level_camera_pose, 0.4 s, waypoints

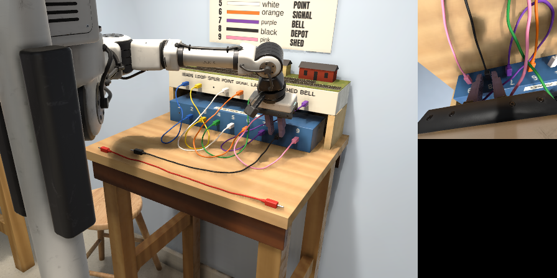R 186 351 908, 22 91 35, -84 0 54, 20. Base. Camera 407, 0 38 92, 100 -1 0
R547588477522591535416500554020 B500500500

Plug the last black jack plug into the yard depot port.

R533577466515593534404505529020
